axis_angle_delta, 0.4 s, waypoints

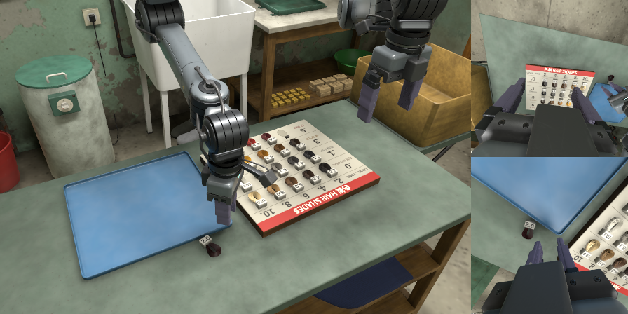R 319 -246 869, 0 0 -100, -74 67 0, 31. L 388 62 1082, 0 0 -100, 0 -100 0, 94. Base. Camera 821 -481 1461, -70 35 -62, 45 89 1

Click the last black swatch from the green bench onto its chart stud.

right position: 0.8 -5.0 -2.1; rotation: -0.01 0.00 -1.00 29.4
left position: 0.0 0.0 0.0
base: 0.0 0.0 0.0
